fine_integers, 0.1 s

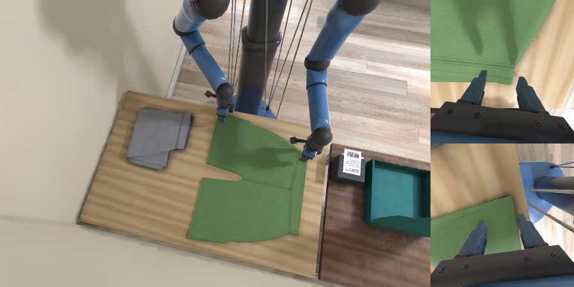R 154 -168 56, 0 0 -100, -94 35 0, 58. L 360 206 55, 0 0 -100, -92 40 0, 56. Base. Camera 731 -197 1280, -33 -1 -94, 1 100 -2
15445,-16832,5569,-17892,25789,-2,5801,36050,20568,5480,17196,-26256,30,5620,0,0,0

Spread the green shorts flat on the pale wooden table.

14813,-16817,5250,-18282,25529,-17,5801,35695,20692,5138,17576,-26007,29,5620,1,1,-1
